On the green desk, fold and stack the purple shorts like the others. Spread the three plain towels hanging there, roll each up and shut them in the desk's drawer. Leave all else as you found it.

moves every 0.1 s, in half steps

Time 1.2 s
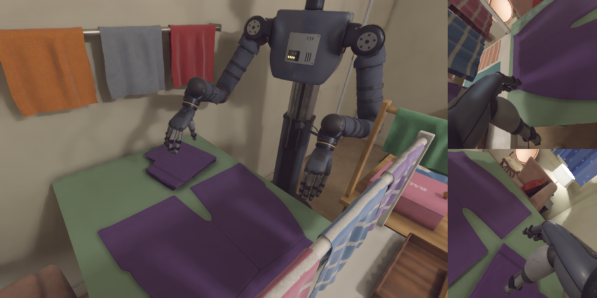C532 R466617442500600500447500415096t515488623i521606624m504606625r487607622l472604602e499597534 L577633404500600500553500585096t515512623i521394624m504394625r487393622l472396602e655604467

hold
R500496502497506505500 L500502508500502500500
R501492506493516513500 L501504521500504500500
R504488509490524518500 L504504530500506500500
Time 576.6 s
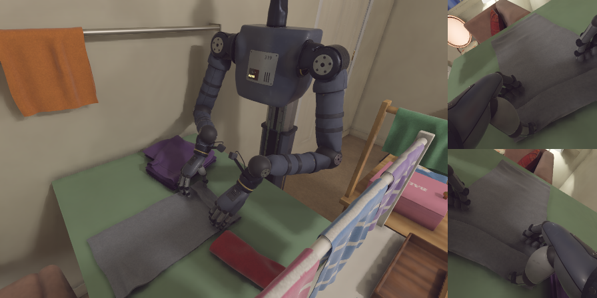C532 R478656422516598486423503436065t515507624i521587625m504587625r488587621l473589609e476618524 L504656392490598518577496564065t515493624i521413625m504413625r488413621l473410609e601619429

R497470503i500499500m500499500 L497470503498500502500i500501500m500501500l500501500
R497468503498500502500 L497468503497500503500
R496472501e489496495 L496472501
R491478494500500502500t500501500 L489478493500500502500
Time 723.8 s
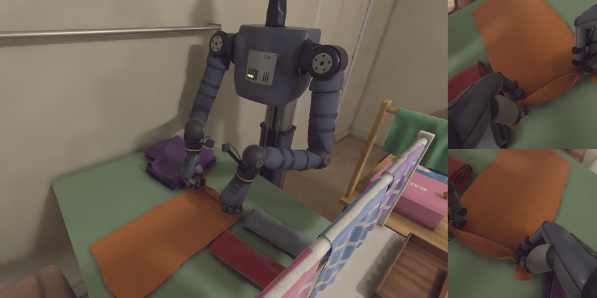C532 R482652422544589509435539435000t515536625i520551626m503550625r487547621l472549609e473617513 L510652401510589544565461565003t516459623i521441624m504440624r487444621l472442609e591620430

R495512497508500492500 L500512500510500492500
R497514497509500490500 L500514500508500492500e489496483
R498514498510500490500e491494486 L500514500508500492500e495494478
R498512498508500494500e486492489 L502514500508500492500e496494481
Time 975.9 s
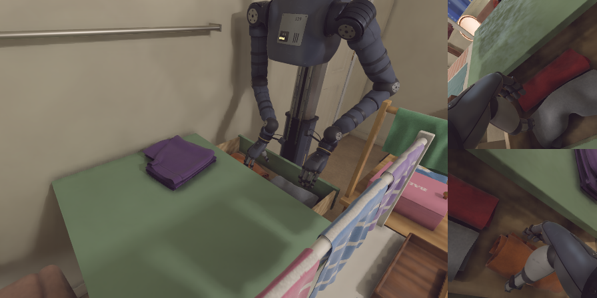C532 R551678493522597513415525454096t515491624i521603625m504603625r487604622l472602603e553593573 L595662447502600499576499564048t515485625i521422625m504422625r487421622l473419609e674570492

R510522490488506491500 L498498502
R505528497 L500498502500500502500
R502532498498500498500
R500534498 L500500500
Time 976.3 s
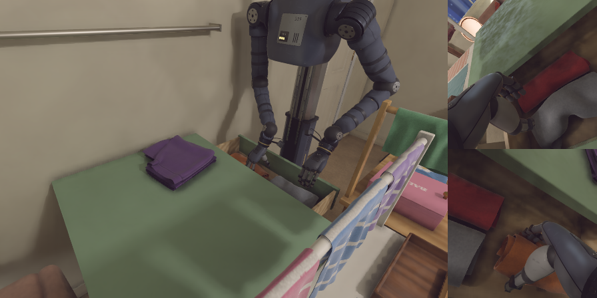C532 R552684492526596509415527455096t515491624i521603625m504603625r487604622l472602603e553593571 L595661447501600499576500564048t515485625i521422625m504422625r487421622l473419609e674570492

R500528498498500498500e491500484
R502520498e487500487
R502510498e486500489
R503502495e488500491
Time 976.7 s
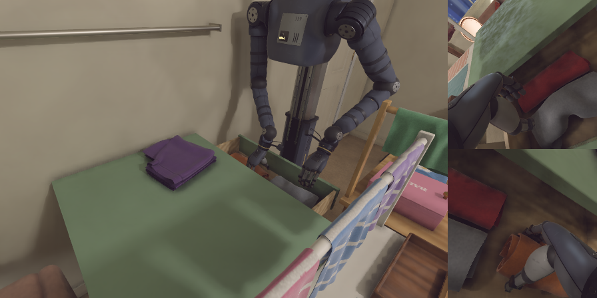C532 R553688491526596508415527455096t515491624i521603625m504603625r487604622l472602603e551592568 L595662447501600499576500564048t515485625i521422625m504422625r487421622l473419609e674570492

R506502493e490502490
R509502490500498500500e491500488
R509500488e491500484
R509500486500498498500m501501500e492498482
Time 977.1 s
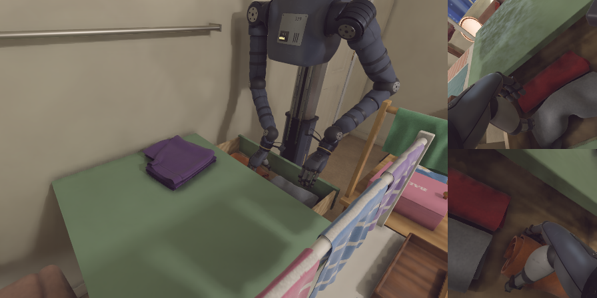C532 R554688489526596508415527454096t515491624i521603625m503603625r487604622l472602603e549593565 L595662447501600499576500564048t515485625i521422625m504422625r487421622l473419609e674570492

R512500484500498498500e494498480
R512500484e495498478
R512500482500498500500m501501501e495498476
R512500482e497498477
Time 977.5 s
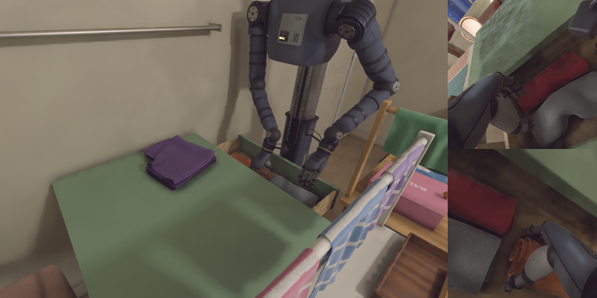C532 R557688485526596508416527453096t515491624i521603625m504604625r487604622l472602603e548592560 L595662447501600499576500564048t515485625i521422625m504422625r487421622l473419609e674570492

R507500489500498498500
R501502496
L500500500
hold
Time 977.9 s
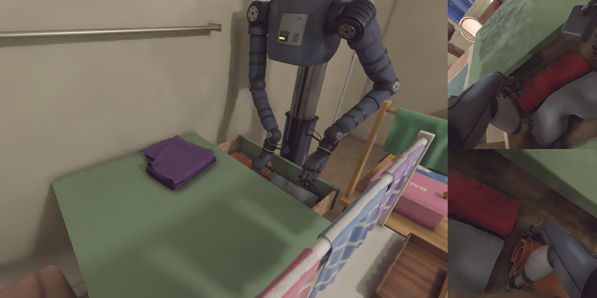C532 R558688484526596508416527452096t515491624i521603625m504603626r487604622l472602603e547592558 L595662447501600499576500564048t515485625i521422625m504422625r487421622l473419609e674570492

R500500500500500500500 L502502500500500498500t500504500i500496500m500496500r500496500l500496500
R500490500500498502500m500501499 L508514500503500495500i500495500m500495500
R500480500e487502513 L516528500505500489500i500496500m500497500
R500476502497498503500e484502517 L519534498505500487500t500507500i500494500m500494500r500494500l500494499
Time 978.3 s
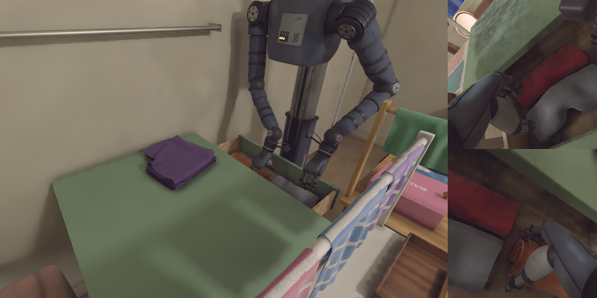C532 R558685484525597508416525451096t515491624i521603625m504604625r487604622l472602603e546592560 L598666447507600501576494564056t515489625i521417625m504417625r487417622l473415609e673571491

R498472502 L516534500505500487500t500504500i500497500m500497500r500496500l500497500
R497472503497498503500m500499500 L512536501505502487500t500509500i500492500m500491500r500491500l500495499
R498472502497498505500t500501500i500499500m500498500r500499500 L508538502505500487500
R494472507498496508500 L502538498504500493500l500496499
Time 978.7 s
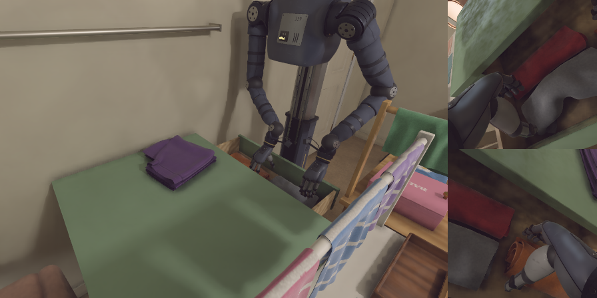C532 R557679485521598506416521449096t515492624i521603625m504603625r487603622l472602603e545593564 L601674447516599505575485564074t515498625i521409625m504408625r487408622l473409608e670574487

R489470512495494511500t500502500i500498500r500498500l500498501 L500540500l500497499
R481468518495492513500m500498500 L500540500
R472468524495492513500t500502500i500498500m500499500r500497500 L500540502500500498500
R466468531495492511500m500498500r500498500 L500542502
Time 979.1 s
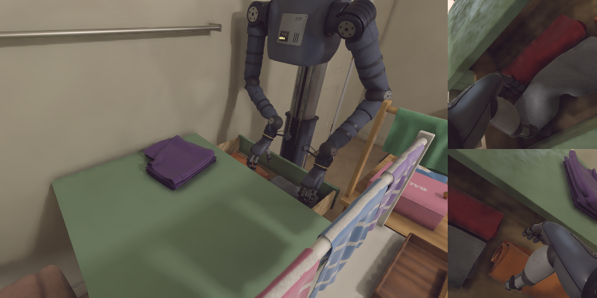C532 R551671489511599503418511444092t515494624i521600625m504601625r487601622l473600604e541593572 L601683447517598506576483563076t515499625i521408625m504408625r487407622l473406608e665578487

R466470531495492511500 L498542500
R479482518 L500526500
hold
R500500500
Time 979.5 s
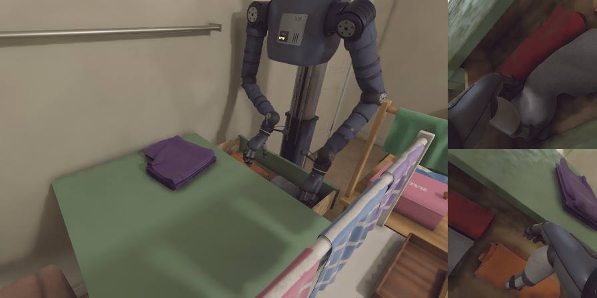C532 R548668493507600502419507442090t515494624i521600625m504600625r487600622l473600604e538592579 L600688447517598506576483563076t515499625i521408625m504408625r487407622l473406608e661580486

R500500500 Li500499500
Lt500497500i500502500m500503500r500503500l500502501
Lt500496500i500503500m500501500r500506500l500505502
L498500500502500498500t500490500i500506500m500503500r500506500
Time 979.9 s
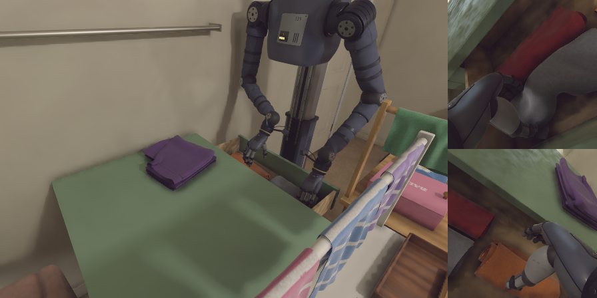C532 R548668493507600502419507442090t515494624i521600625m504600625r487600622l473600604e538592579 L601688447517598506575483563071t515496625i521410625m504409625r487411622l473410609e661580486

L500500500503500497500t501485500i500509500m500505500r500505500l500505501
L500500498t501486500i500509500m500506500r500505500l500504500
L500500500502500498500t501488499i500509500m500507500r500507500l500506500
L500500500503500497500t500490498i500509499m500508499r500509500l500508500
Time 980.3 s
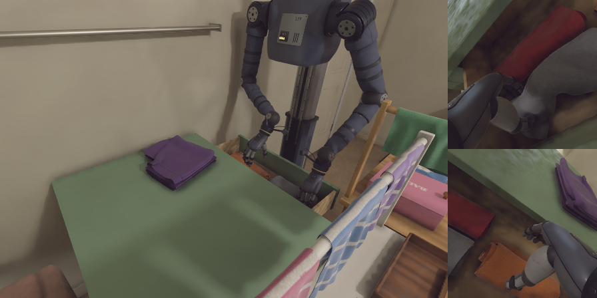C532 R548668493507600502419507442090t515494624i521600625m504600625r487600622l473600604e538592579 L601688447519598508575480563046t516480624i521421625m504417625r487419622l473417609e661580485

Li500508499m500508499r500509500l500509500
L498500500502500498500t500497500m500506500r500507500l499505500
L500502500503500497500t500501500i500501500r500502500
Lt500504501i500499501l500499500
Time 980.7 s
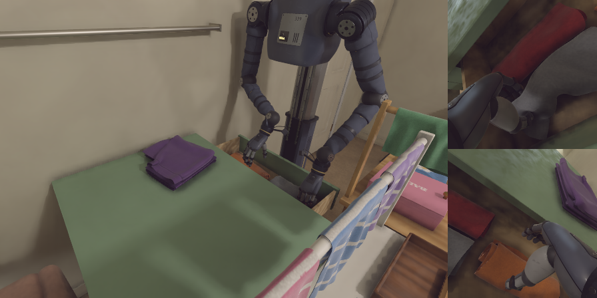C532 R548668493507600502419507442090t515494624i521600625m504600625r487600622l473600604e538592579 L601688447521597509575478563037t516477624i521426625m504424625r487426622l472423610e661581483

L500500500502500498500t499506501i500498501r500498500l500498500
R500500500 L500500500503500497500t499502500i500501500m500503500r500501500l500501500
Lt500495500i500502500m500501500r500504500l500505500
L500500500502500498500t501488498i500505499m500502499
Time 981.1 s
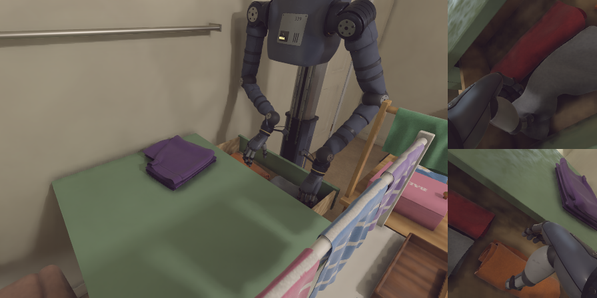C532 R548668493507600502419507442090t515494624i521600625m504600625r487600622l473600604e538592579 L601688447523597511574475562037t515478624i521426625m504425625r487427622l472426610e660581482

L500500500502500498500t501485497i500507499m500503499r500503500
L498500500503500497500t501488497i500507499m500504499r500503500l500502500
Lt500491498i499506499m500504500r500503500l500503500
L500500500500500498500r500503500
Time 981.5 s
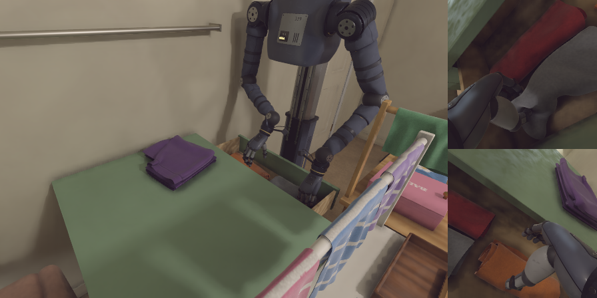C532 R548668493507600502419507442090t515494624i521600625m504600625r487600622l473600604e538592579 L600688447525596512574473562023t516468622i521431624m504429624r487431622l472429610e660581481

L502500500502500498500t500494499i500505499m500503500r500503500l500503500
L500500500503500497500t500494499m500503500r500503500
L500502500i500506500m500503500l500502500
L500502502502500498500t500493498i500506499m500503499r500502500l500502500
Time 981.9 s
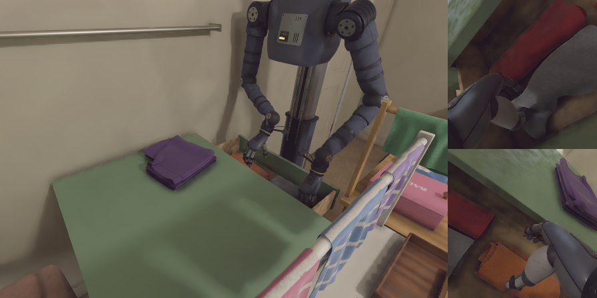C532 R548668493507600502419507442090t515494624i521600625m504600625r487600622l473600604e538592579 L601688447526595514573471561020t516467623i521433625m504431625r487433622l472432610e660581480

Li500506499m500503499r500503500l500502500
Lt501492498i500506499m500504500l500502500
Lm500503500
Ll500502500
L500498500t500491498i500507499m500503499r500502499
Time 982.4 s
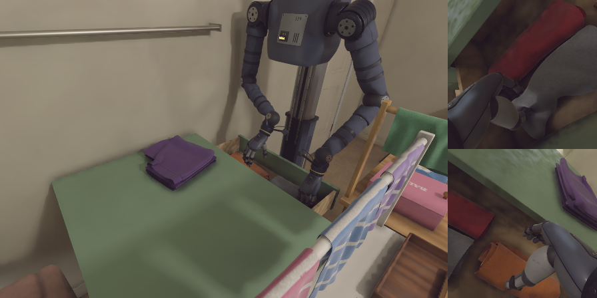C532 R548668493507600502419507442090t515494624i521600625m504600625r487600622l473600604e538592579 L601688447527595514573470561018t516466623i521434625m504433625r487435622l472435610e660581479

L498486498498500502500
L497474497493500503500m500504499r500503500l500501500
L495470497493500503500t501490497i499507498l500502500
L492470498493500503500r501503500
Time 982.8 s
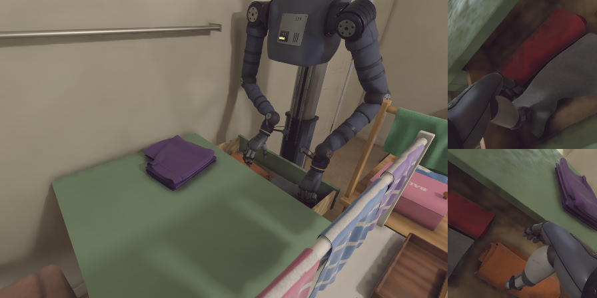C532 R548668493507600502419507442090t515494624i521600625m504600625r487600622l473600604e538592579 L600683446525596510574474562016t516465623i521435625m504434625r487437622l472436610e662580482

L491470496493502503500m500503499
L489470495493502503500i500507498
L489470495493504503500
L488470497493506505500
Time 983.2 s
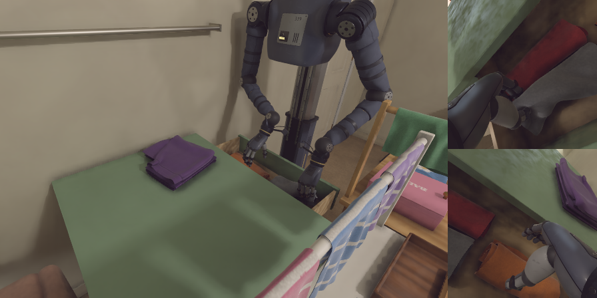C532 R548668493507600502419507442090t515494624i521600625m504600625r487600622l473600604e538592579 L597676445523597505576479562015t516465623i521435625m504435625r488438622l472437610e664578484

L487470495494506507500
L487472495495506505500e514490493
L485472494493508505500
L482472496493508505500
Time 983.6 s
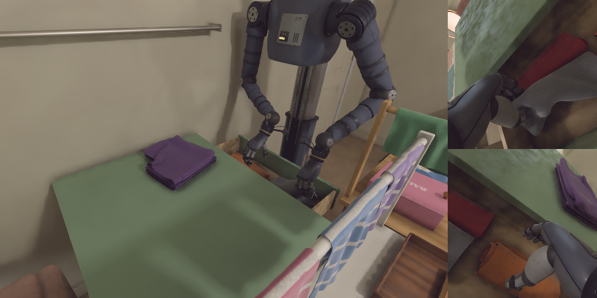C532 R548668493507600502419507442090t515494624i521600625m504600625r487600622l473600604e538592579 L594670444519598499580485558015t516465623i521435625m504435625r488438622l472437610e667576484

L481472496493506505500
L482474496495506505500
L490486498497504503500
L496496499
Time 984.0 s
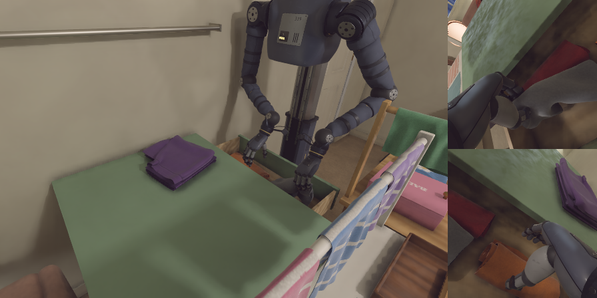C532 R548668493507600502419507442090t515494624i521600625m504600625r487600622l473600604e538592579 L591665443516599495582489556015t516465623i521435625m504435625r488438622l472437610e668575483

hold
hold
hold
hold
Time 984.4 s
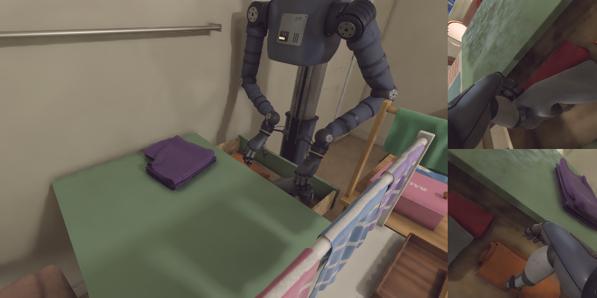C532 R548668493507600502419507442090t515494624i521600625m504600625r487600622l473600604e538592579 L591665443516599495582489556015t516465623i521435625m504435625r488438622l472437610e668575483

hold
hold
hold
hold
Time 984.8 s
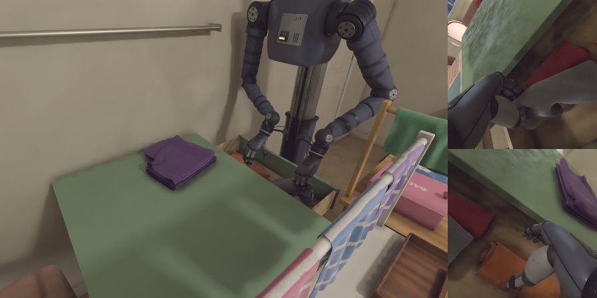C532 R548668493507600502419507442090t515494624i521600625m504600625r487600622l473600604e538592579 L591665443516599495582489556015t516465623i521435625m504435625r488438622l472437610e668575483

L489492493497504505500
L476486486494506509500
L476488486493506511500
L482492490493506511500
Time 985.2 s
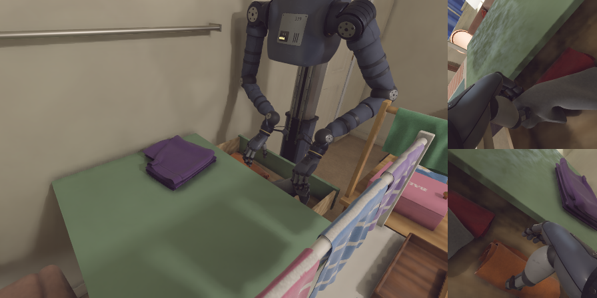C532 R548668493507600502419507442090t515494624i521600625m504600625r487600622l473600604e538592579 L586663441510599490585497553015t516464623i521435625m504434625r488438622l472437610e668576482

L489496493493506511500
L495498497493504511500
L502504500
L507510504500498500500
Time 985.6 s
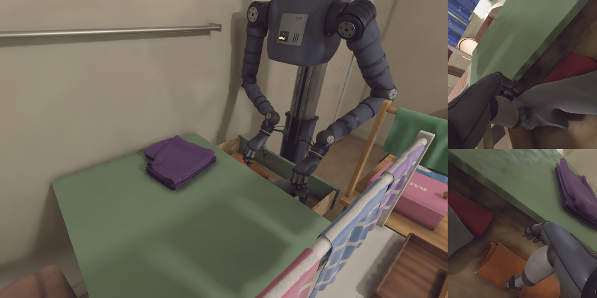C532 R548668493507600502419507442090t515494624i521600625m504600625r487600622l473600604e538592579 L585664440504599487586503551015t516464623i521435625m504434625r488438622l472437610e668575484

L511518505500496498500
L517524506500496498500
L521528509503496497500
L521528509503494497500
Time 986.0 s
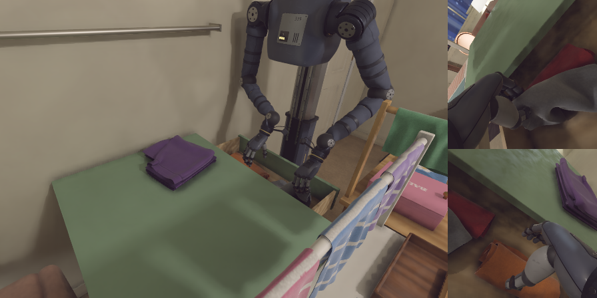C532 R548668493507600502419507442090t515494624i521600625m504600625r487600622l473600604e538592579 L589669442507599489584500554015t516464623i521435625m504434625r488438622l472437610e667576487

L521526507505494495500
L525526508508494494500
L525528508508492492500
L526528510510492492500
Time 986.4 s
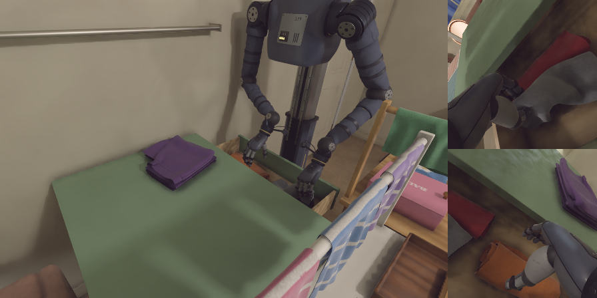C532 R548668493507600502419507442090t515494624i521600625m504600625r487600622l473600604e538592579 L595675444513599495581493558015t516465623i521435625m504435625r488438622l472437610e666577487

L524528510510492492500
L521526507508492492500
L517526506508494492500
L515524506510496492500
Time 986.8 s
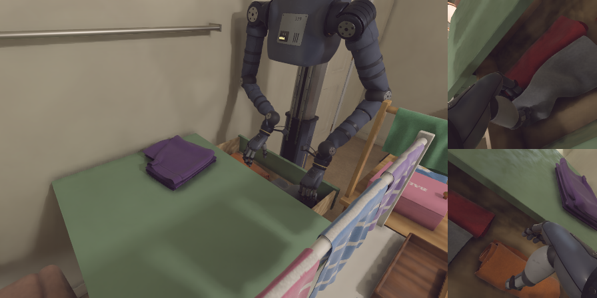C532 R548668493507600502419507442090t515494624i521600625m504600625r487600622l473600604e538592579 L600681445519598503577484562015t516465623i521436625m504435624r488438622l472437610e665578486

L513524505510498492500
L514524503508496492500
L510522502508496492500
L507520504508498492500
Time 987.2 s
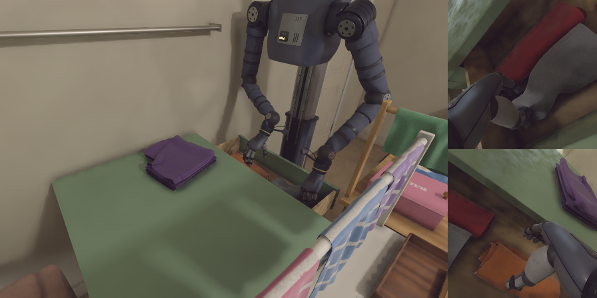C532 R548668493507600502419507442090t515494624i521600625m504600625r487600622l473600604e538592579 L602687446525596510574475562015t516465623i521436625m504435624r488438622l472437610e662579482

L504512501506498493500
hold
hold
L502502500500500502500
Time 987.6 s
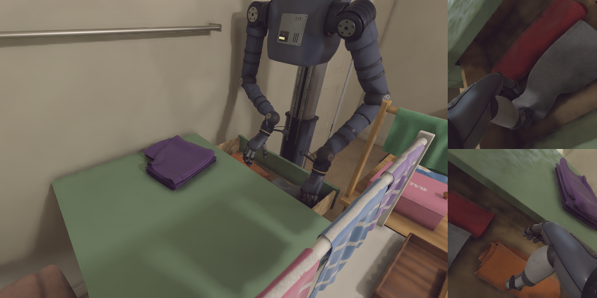C532 R548668493507600502419507442090t515494624i521600625m504600625r487600622l473600604e538592579 L602687446526596511574473562015t516465623i521436625m504435624r488438622l472437610e661580481

Lt500495498i500504499m500501500r500499500l500499500
Lt500503500i500499500m500498500r500496500l500495500
L500500502498500502500t499509501i500495501m500496501r500493500l500492500
Lt499511501i500492501m500494501r500491499l500491500
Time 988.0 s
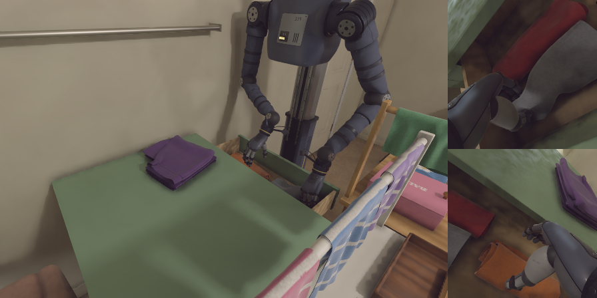C532 R548668493507600502419507442090t515494624i521600625m504600625r487600622l473600604e538592579 L603687447525596510574474562025t515472624i521433625m504432625r488433622l473431610e662580481

Lt500509501r500494500
L500500500500500502500t500510501i500492500m500492501r500494500l500494500
Lt500504500i500497500r500497500l500497500
L500500498498500502500t500504500i500495500m501490500r500494500l500494500
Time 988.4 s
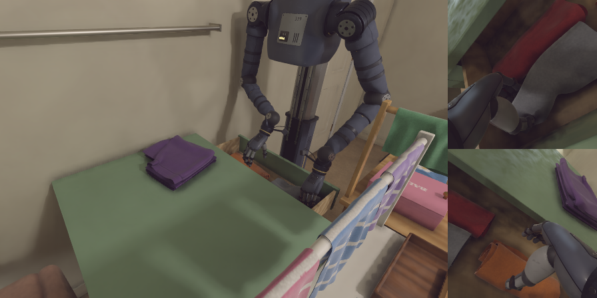C532 R548668493507600502419507442090t515494624i521600625m504600625r487600622l473600604e538592579 L602687446524597510574475562042t515482625i521425626m504425626r488426622l473424610e662580482

Lt500501500i500498500r500496500l500496500
L500500500500500502500t500505500i500495500m500491499r500494500l500494500
L498500500500500502500t500503500i500497500
L498500500498500502500t500506500i500494500m500495500r500494500l500494499
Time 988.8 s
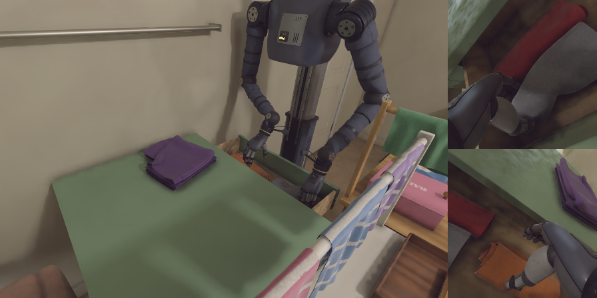C532 R548668493507600502419507442090t515494624i521600625m504600625r487600622l473600604e538592579 L602687446523597508575477563053t514486625i521420626m504415625r488420622l473418610e662580483

Lm500500501
L500500498500500502500t501506500i500494500m500499501r500494500l500494500
L498500498500500502500
Lt500506500i500495500m500496500r500494500l500496500
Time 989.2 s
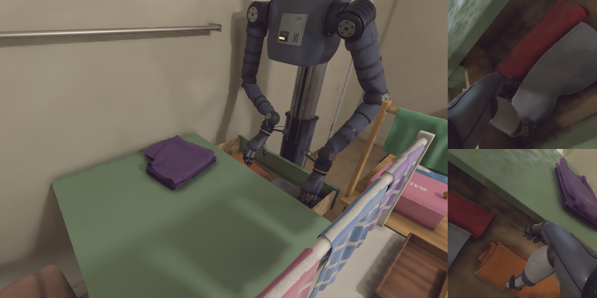C532 R548668493507600502419507442090t515494624i521600625m504600625r487600622l473600604e538592579 L602687446522597508575478563063t515492625i521414626m504414626r488413622l472410609e662580483

L498498500498500502500r500496500l500498499
L498490500497500503500
L498482502497500505500
L498472500497500505500l500501500
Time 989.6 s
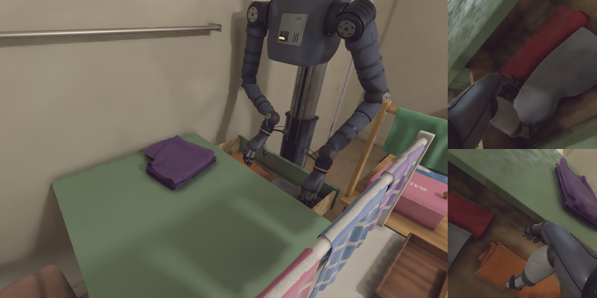C532 R548668493507600502419507442090t515494624i521600625m504600625r487600622l473600604e538592579 L601685446519598506575482563069t515495625i521411626m504411626r488410622l472409608e663579485

L496462501499500506500
L494456501499500506500l501501501
L494456501497500505500t500498500i500502500m500503500r500503500l500501501
L491456504496500509500t501497500i500501500m500501500r500506500l500504501
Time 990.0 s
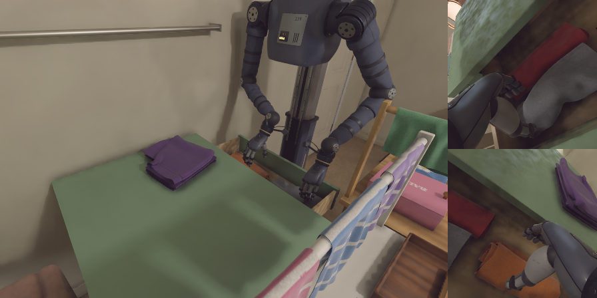C532 R548668493507600502419507442090t515494624i521600625m504600625r487600622l473600604e538592579 L600675446514599504576487564068t515495625i521412626m504412626r488412622l473410609e668575486

L486458507497498512500t500498500i500501500m500503500r500503500
L479456512499498512500t500497500i500503500m500503500r500502500l500502500e519484508
L476458513499500512500t500497500i500501500m500502500r500501500
L484474509t500498500i500501500m500502500
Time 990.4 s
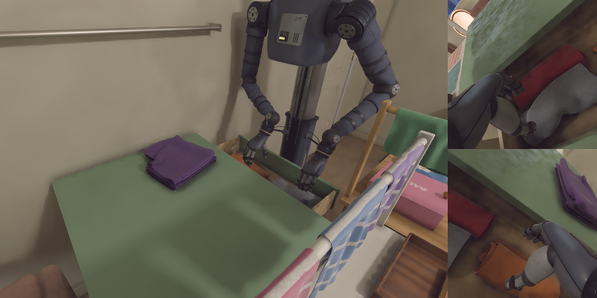C532 R548668493507600502419507442090t515494624i521600625m504600625r487600622l473600604e538592579 L595666448505600503577494564062t515491625i521414626m504414626r488415622l473414609e672572489

L493492503500500502500t500498500i500501500
Lt500492500i500504500m500503500
Lt500499500i500500499m500501500
R500496500i500499500m500499500l500499501 L499502504t500500499i500501500m500501500r500502500l500501500
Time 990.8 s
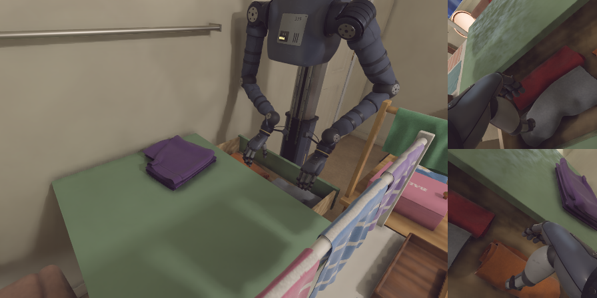C532 R548668493507600502419507442090t515494624i521600625m504600625r487600622l473600604e538592579 L595665448505600502576495564056t515488625i521416625m504417626r488415622l473414609e672572490

R497482497500500502500e490498500 L489506514502500502500t500502500i500501500
R495466497499500504500 L476512525503500503500t500499500i500504500m500502500r500503500l500503500
R490458491 L471514530505500503500t500496500i500502500m500502499
R486458489500500502500t500501500m500499500r500499500 L470514534505500505500t500497500i500503500m500504500r500503500l500502500
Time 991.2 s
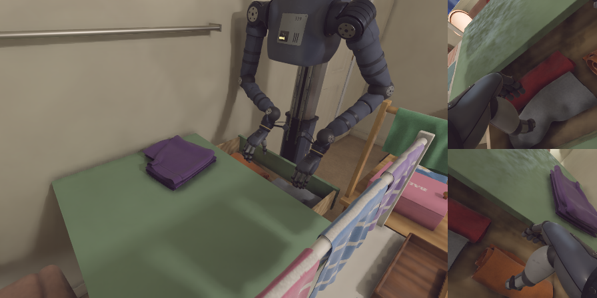C532 R546660491505600501419505442089t515494624i521599625m504599625r487600622l473598606e536592579 L590668454503600505577495564053t515487624i521418625m504419625r488418622l473417609e669574492

R483460486498500502500 L470514534503500505500t500497500m500502500l500502500
R479462483498500502500 L469516536505498503500t500492500i500505500m500503500
R474464478497500503500 L466516539505498503500t500501500i500501500m500501500
R470462471 L464516543503500503500t500502500
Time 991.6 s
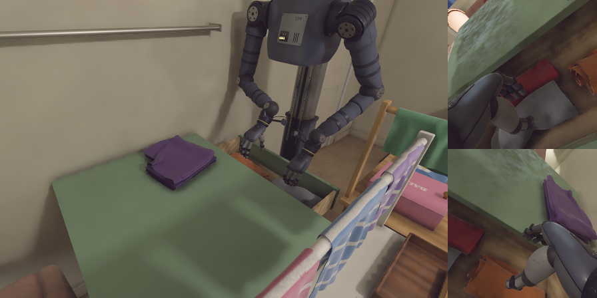C532 R541652487503600499419502441088t515495624i521599625m504598625r487599622l473598606e533592578 L582672463500600509576495565047t515483624i521422625m504421625r488420622l473418609e664577498

R463464465498500502500e475498476 L461516544503500503500m500499500
R458466460498500502500e472498471 L463518545503500503500
R454468459498500502500e476498470 L469520536503500503500
R456470457496500501500e478496470 L478520526503500503500
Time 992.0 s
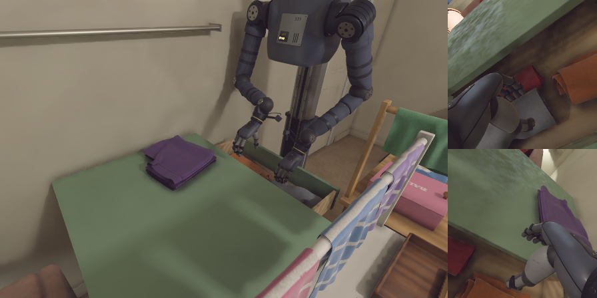C532 R531644478502600497419500442088t515495624i521599625m504598625r487599622l473598606e528591573 L575676471497599511576495564050t515486624i521421625m504420625r488420622l473418609e657580505

R454472459 L489526514
R452474458498500502500 L497532505
R452476458497500503500 L500536500
R453478463 L500534500
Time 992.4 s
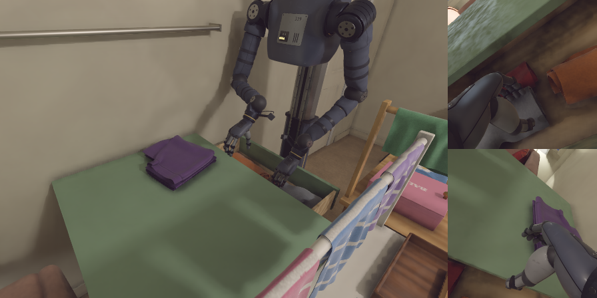C532 R521639468501600495419498442088t515495624i521599625m504598625r487599622l473598606e523590566 L574683473497599512576495564050t515486624i521421625m504420625r488420622l473418609e652583505

R464484471496500501500 L500528500
R476488480496500501500 L500520502
R488494491 L499512506
R497498497 L498504510500502500500
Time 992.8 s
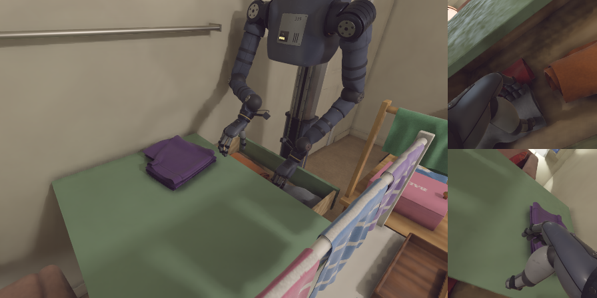C532 R516637465500600494419496442088t515495624i521599625m504598625r487599622l473598606e521589563 L573687473497599512576495564050t515486624i521421625m504420625r488420622l473418609e649584505

L496502516
L496502519500502500500
L495502521500504500500m499500500
L496500519
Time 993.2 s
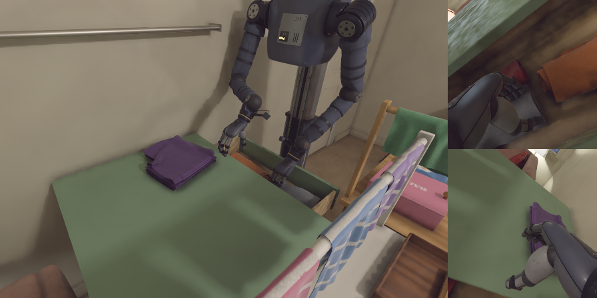C532 R516637465500600493419496442088t515495624i521599625m504598625r487599622l473598606e521589563 L572687478497599512578495562050t515486624i521421625m504420625r488420622l473418609e648584507

L496500518500502500500
L497500512500502500500r499500500
L499494504
L500486500m501500500
